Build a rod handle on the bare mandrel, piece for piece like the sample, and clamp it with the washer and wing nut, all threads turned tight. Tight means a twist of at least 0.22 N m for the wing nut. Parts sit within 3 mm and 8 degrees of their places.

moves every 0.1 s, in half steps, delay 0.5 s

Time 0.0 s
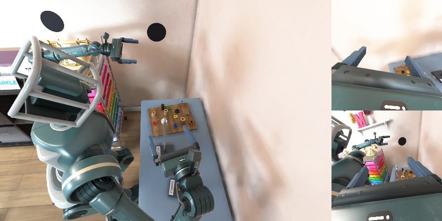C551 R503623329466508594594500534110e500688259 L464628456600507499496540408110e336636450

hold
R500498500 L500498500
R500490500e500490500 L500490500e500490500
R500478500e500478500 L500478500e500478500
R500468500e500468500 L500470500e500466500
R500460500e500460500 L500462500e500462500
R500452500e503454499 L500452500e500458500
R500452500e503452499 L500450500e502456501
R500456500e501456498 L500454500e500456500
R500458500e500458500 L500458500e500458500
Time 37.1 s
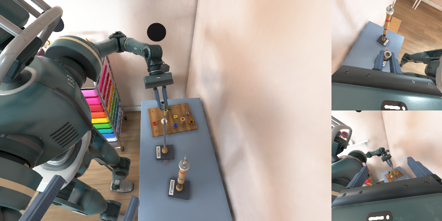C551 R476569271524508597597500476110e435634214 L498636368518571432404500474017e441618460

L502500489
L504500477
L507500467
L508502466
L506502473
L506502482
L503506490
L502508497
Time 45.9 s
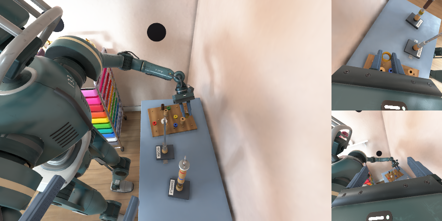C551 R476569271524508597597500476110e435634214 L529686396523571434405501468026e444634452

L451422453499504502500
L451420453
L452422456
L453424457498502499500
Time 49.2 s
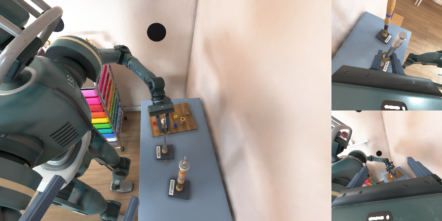C551 R476569271524508597597500476110e435634214 L501675359518571432404500474026e441634453

L499528502
L500518500
L500516500
L500514500
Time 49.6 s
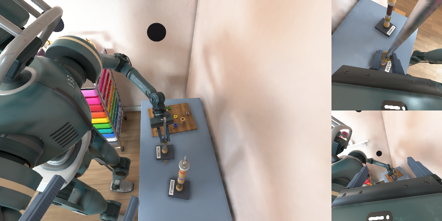C551 R476569271524508597597500476110e435634214 L501694359518571432404500474026e439641449

L500508500
hold
hold
L500512500
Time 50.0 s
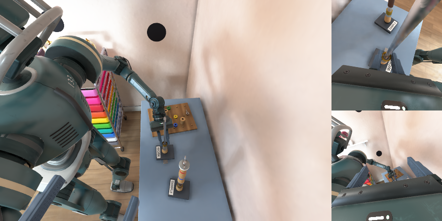C551 R476569271524508597597500476110e435634214 L501701359519571432404500473026e438643447

L500524500
L500522500
L502514501
L500512500
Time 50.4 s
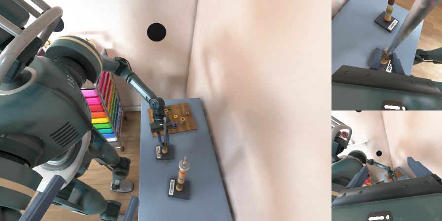C551 R476569271524508597597500476110e435634214 L501702359519571432404500473026e438644446

L500512500
L500508500
hold
hold
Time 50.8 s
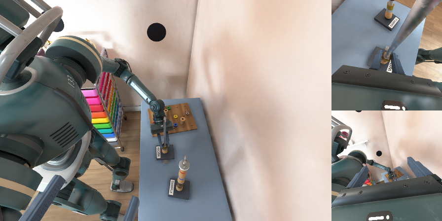C551 R476569271524508597597500476110e435634214 L502706359519571432404500473026e438646445

L500500500500502500510
hold
L500500500500500500500
hold
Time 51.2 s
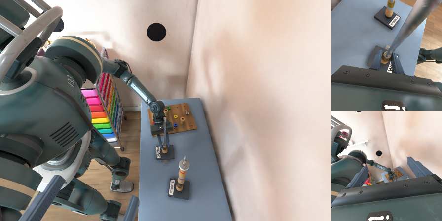C551 R476569271524508597597500476110e435634214 L502708359519571432404500473026e438647444

hold
hold
Le488512493
Le473528480
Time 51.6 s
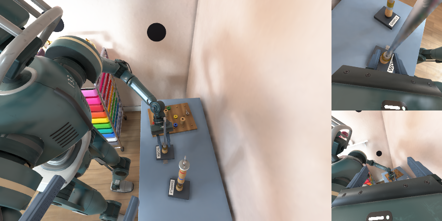C551 R476569271524508597597500476110e435634214 L502708359518571432403500474036e438647444

Le462536469
Le461538464
Le461540459
Le463540453
L499500497e465538449
Le468536444
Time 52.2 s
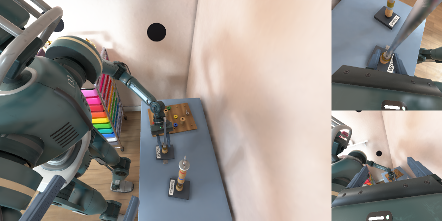C551 R476569271524508597597500476110e435634214 L502708359518571432403500474036e435650442

Le472532445
hold
hold
hold
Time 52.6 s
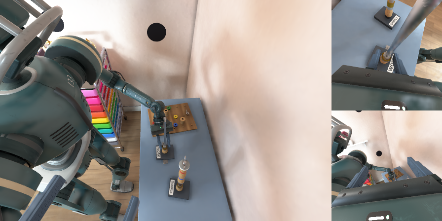C551 R476569271524508597597500476110e435634214 L502708359518571432403500474036e426658433

L493492524e489494512
L486484552e477484528
L479476576e471474546
L477474591e466464554
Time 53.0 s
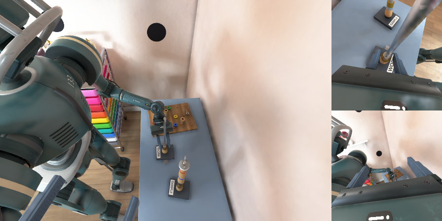C551 R476569271524508597597500476110e435634214 L502708359518571432403500474036e421664423

L481476597500498500500e467462553
L484480599e472462544
L492488602499496502500e480468535
L503498603500494500500e488474528
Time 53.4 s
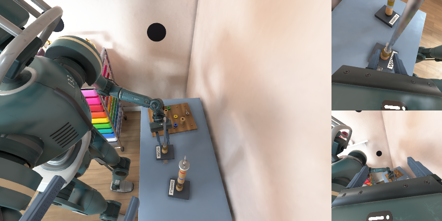C551 R476569271524508597597500476110e435634214 L500706364519571432404500474036e418663426

L507502603502492501500e495478525
L507500603502492501495e501480522
L506502605500492500500e505482519
L507502603500492500500e511484518
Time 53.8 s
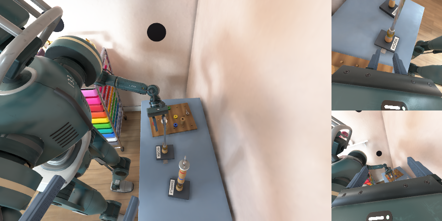C551 R476569271524508597597500476110e435634214 L496701388519571432404500473036e410653439

L507506603502492501500e516486516
L507510596502492501500
L503522571
L501532542
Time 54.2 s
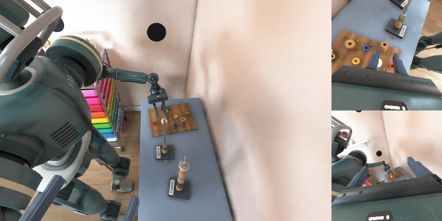C551 R476569271524508597597500476110e435634214 L497700411523571434406500467031e410648444

L502526517
L501514503
hold
hold
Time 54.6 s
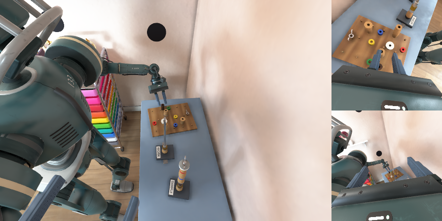C551 R476569271524508597597500476110e435634214 L499702433527571435408500462031e414646447

L500500500
hold
L500504500
L500522500
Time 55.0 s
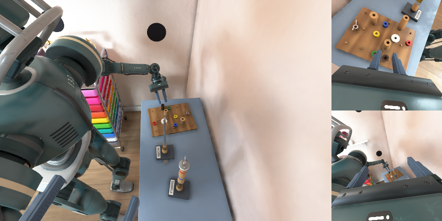C551 R476569271524508597597500476110e435634214 L499707437527571435408500462031e416647446

L501542498
L501548498
L500542500
L498526499
L498510499
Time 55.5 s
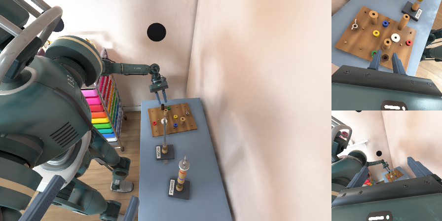C551 R476569271524508597597500476110e435634214 L499708437527572435408500462031e416647446

hold
hold
L502500501500500500469
hold
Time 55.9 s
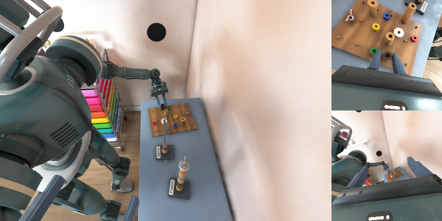C551 R476569271524508597597500476110e435634214 L499718437527571435408500461031e420650443

L500500500
hold
hold
hold
hold
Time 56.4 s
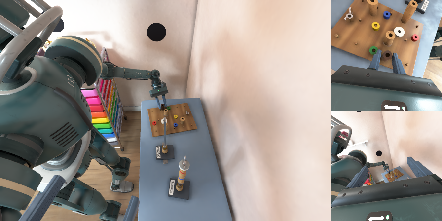C551 R476569271524508597597500476110e435634214 L499718437527571435408500461029e420650443

hold
L500472500
L502442497
L501422482e467480518
L499412462500502500500e464482514
L501412443500504500500
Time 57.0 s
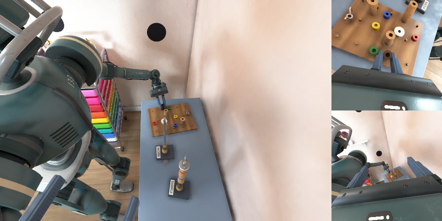C551 R476569271524508597597500476110e435634214 L499718437527571435408500461021e420650443

L502420429498504499500
L502424425498504499500
L500424424497504501500
L501424427497504501500
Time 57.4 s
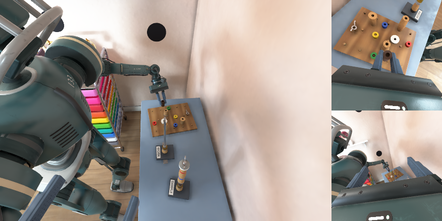C551 R476569271524508597597500476110e435634214 L499702432527572436408500462021e413646447

L501422427498504499500
L502422425498504499500
L502424425498504499500
L502422425500506500500e536492509
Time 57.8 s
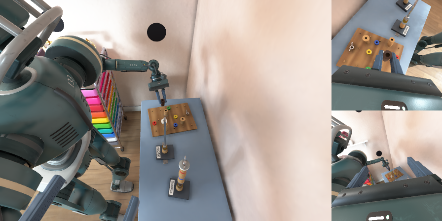C551 R476569271524508597597500476110e435634214 L499685416524572435406500465021e410642449

L502422425e545490510
L500424424498504499500e553484512
L500424424498504499500
L502424425497504501500
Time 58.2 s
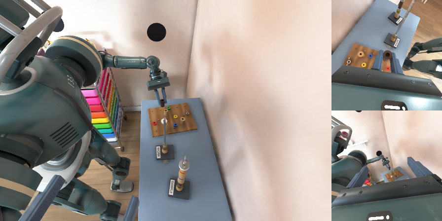C551 R476569271524508597597500476110e435634214 L498668399523572434405500468021e413639452

L502426429497504501500
L500442444498504499500
L499462462
L501478478
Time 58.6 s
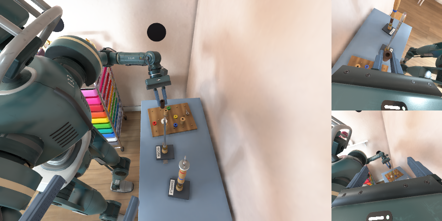C551 R476569271524508597597500476110e435634214 L498651383521572434404500471021e425636455

L501486487
hold
hold
hold
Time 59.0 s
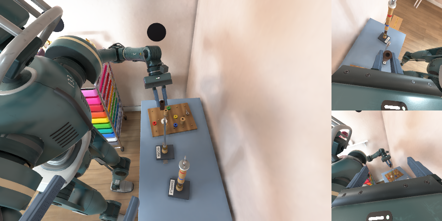C551 R476569271524508597597500476110e435634214 L498639371519572433404500473021e437632455

hold
hold
L505500487
L508500474500502500500
L511500465
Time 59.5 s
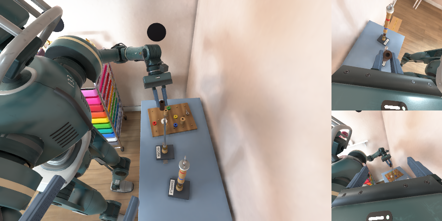C551 R476569271524508597597500476110e435634214 L498636369519571433404500473021e441631454

L510502462
L508502470
L507502481
L503504490
L500508496
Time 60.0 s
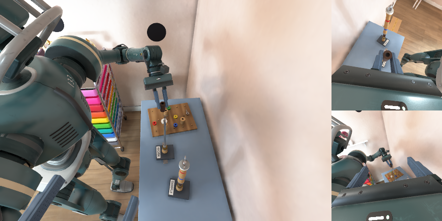C551 R476569271524508597597500476110e435634214 L499636365518571433403500474021e446633451

L498514499
L500516500
hold
hold
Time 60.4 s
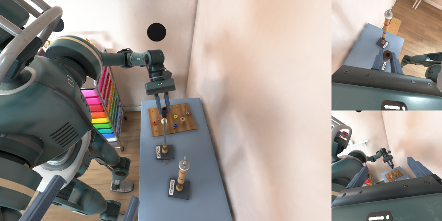C551 R476569271524508597597500476110e435634214 L500637360518571433403500474021e450635448

L500500500
hold
L500504500
L500526500
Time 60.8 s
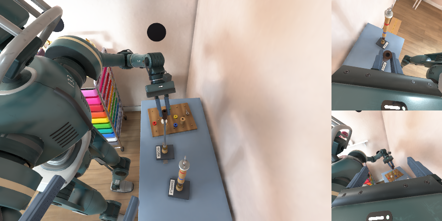C551 R476569271524508597597500476110e435634214 L501640359518571432403500474021e449636448

L500552500
L500578500
L500596500
L500604500
L500604500
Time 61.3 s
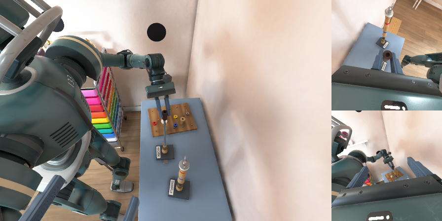C551 R476569271524508597597500476110e435634214 L501642359519571432403500474021e448637448

L500604500
L500602500502500501500
L500602500e476532477
L500596500
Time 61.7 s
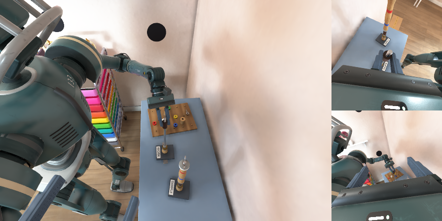C551 R476569271524508597597500476110e435634214 L501662359518571432403500474021e439642448

L500572500
L501548503
L499528502
L500516500
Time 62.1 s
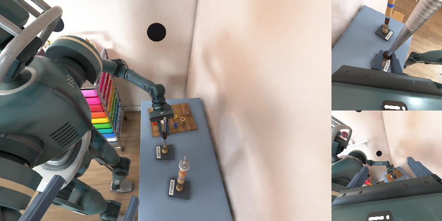C551 R476569271524508597597500476110e435634214 L501682359518571432403500474021e435646445

L500508500
hold
hold
L500498500500500500510
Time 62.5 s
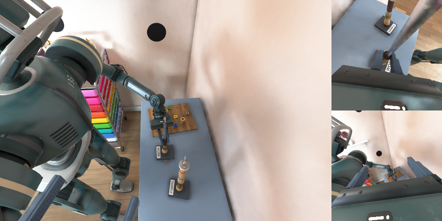C551 R476569271524508597597500476110e435634214 L502697359518571432404500474021e431652441

hold
hold
hold
hold
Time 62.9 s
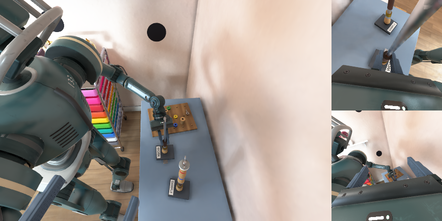C551 R476569271524508597597500476110e435634214 L502698359518571432404500474021e431652440

hold
L494500527
L487500555
L487502578
L490504593500500500508
L499504601e475456536
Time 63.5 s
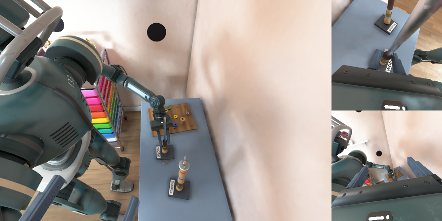C551 R476569271524508597597500476110e435634214 L502698359518571432404500474031e431652440

L506504601e481466526
L508506602500502500500e488470521
L510506603e493476517
L510506603e496482511
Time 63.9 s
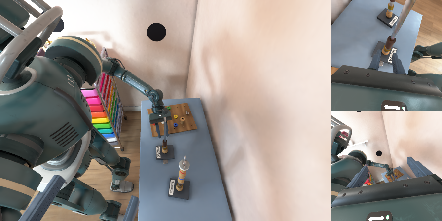C551 R476569271524508597597500476110e435634214 L499698375518571433404500474037e426643450

L509508600
L509510600502502501500
L509516593
L508526567
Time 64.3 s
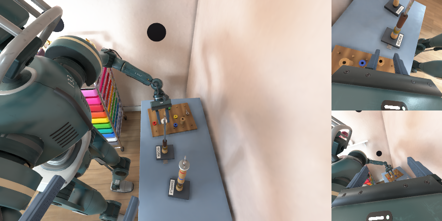C551 R476569271524508597597500476110e435634214 L501699398518571432403500474039e423636455

L503532539
L500526516
L500516504
hold
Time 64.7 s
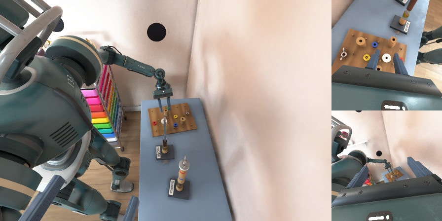C551 R476569271524508597597500476110e435634214 L503701417517571432403500475039e423634456

hold
hold
L499516497
L499534497
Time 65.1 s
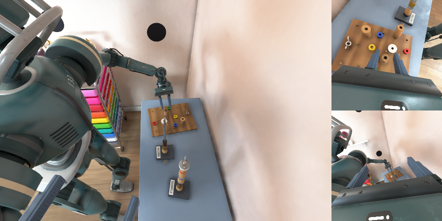C551 R476569271524508597597500476110e435634214 L504706425517571432403500475039e426637454

L499546497
L498548499
L498540499
L500530500
L500520500
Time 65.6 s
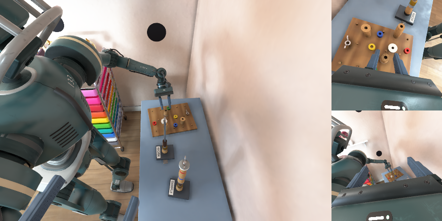C551 R476569271524508597597500476110e435634214 L504709424517572432403500475039e427639452

L500510500
L500504500
hold
hold
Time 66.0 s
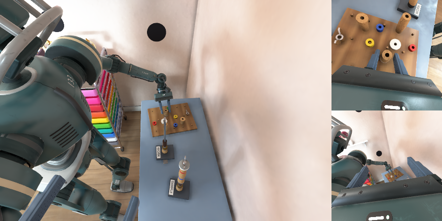C551 R476569271524508597597500476110e435634214 L504718424517571432403500475039e429644448

L500500500500500500461
hold
hold
hold
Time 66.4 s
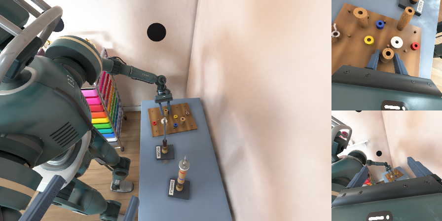C551 R476569271524508597597500476110e435634214 L504721424518572432403500475039e430645447

hold
hold
L500474500
L501446498
L498424487
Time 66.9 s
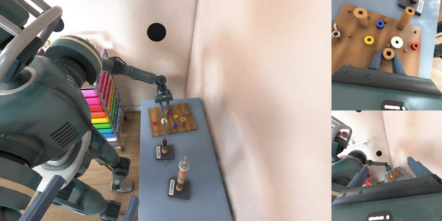C551 R476569271524508597597500476110e435634214 L504721424517572432403500475028e430645447

L496414470
L495414453e473454531
L493418440
L490420437
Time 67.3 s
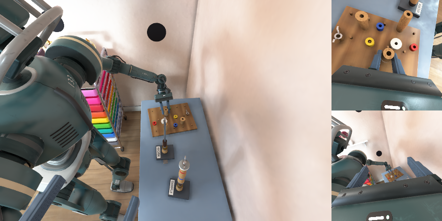C551 R476569271524508597597500476110e435634214 L504715424518572433403500475028e428642450

L491422435498498499500
L491422435
L491422435
L491422435
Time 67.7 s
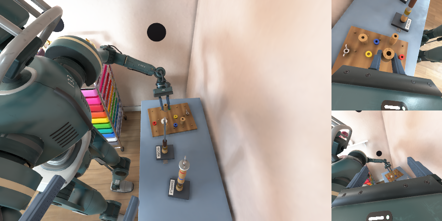C551 R476569271524508597597500476110e435634214 L502696414517572433403500475028e422631458

L491422435
L493422436
L492422438
L491422435
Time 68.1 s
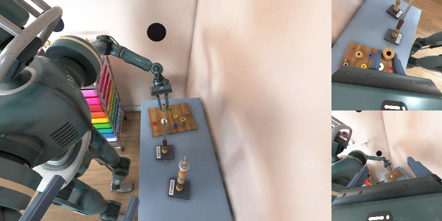C551 R476569271524508597597500476110e435634214 L500681402518572433403500474028e421623461

L493424436498500499500
L494438450498498499500
L495456465
L495466469
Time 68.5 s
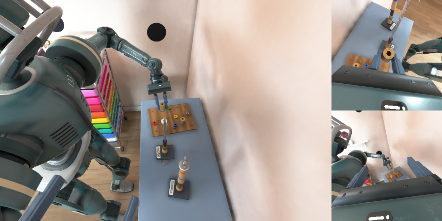C551 R476569271524508597597500476110e435634214 L497662386518572433403500475028e426611465

L496466470e511568488
L496466470
L497470473
L498476480
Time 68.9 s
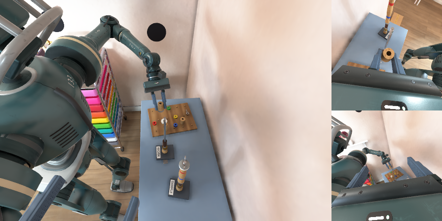C551 R476569271524508597597500476110e435634214 L495648375519572433404500474028e433601465

L498484487
hold
L499498497
hold
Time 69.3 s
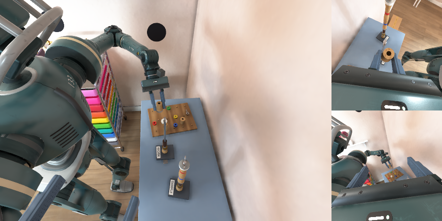C551 R476569271524508597597500476110e435634214 L495642369519572433404500474028e436612463

hold
hold
L509500492
L516500479
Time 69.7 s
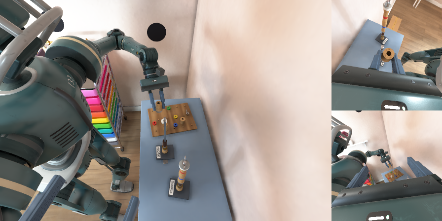C551 R476569271524508597597500476110e435634214 L494639367519572433404500474028e439615462

L522502474499500502500
L523504472
L518502476
L514502483
L508506491
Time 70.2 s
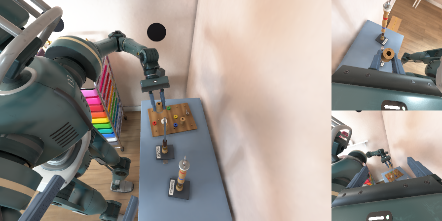C551 R476569271524508597597500476110e435634214 L496639364519572433404500474028e442620459

L504508498
L500512500
L498516499
hold
